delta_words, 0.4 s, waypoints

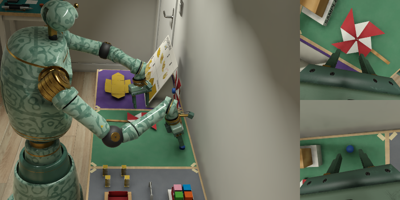R 226 1108 1397, 35 94 7, 22 -1 -98, 53. L 35 1080 1637, 13 99 -9, -91 8 -40, 58. Base. Camera 1162, 4 54 84, 100 -8 0

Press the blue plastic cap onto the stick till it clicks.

R right 0 L left 5 up 1 away 32 tipnear 4 ccw 25 tipright 3 B500500500
